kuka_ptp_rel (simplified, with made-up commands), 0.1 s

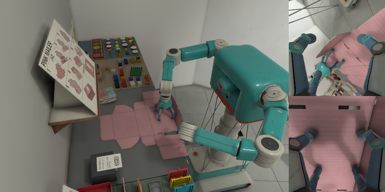R joints 85 23 -76 77 85 -84 -65, 491 -27 794, 0 1 -100, -71 71 0, 100, tips 0 -57 123, 56 0 122, 0 57 123, -57 0 123. L joints 72 66 -64 89 132 -79 -64, 458 218 903, -27 -62 -73, 1 76 -65, 100, tips 0 57 123, 57 0 123, 0 -57 123, -98 0 106. Torso joints 344. Base. Camera 809 864 1721, -16 -75 -64, -98 21 0

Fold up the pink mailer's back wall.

R: GRIP(100.9)
L: PTP_REL {A1 -0.43, A2 -2.07, A3 0.42, A4 -3.82, A5 2.00, A6 -0.32, A7 0.92}
L: GRIP(99.9)
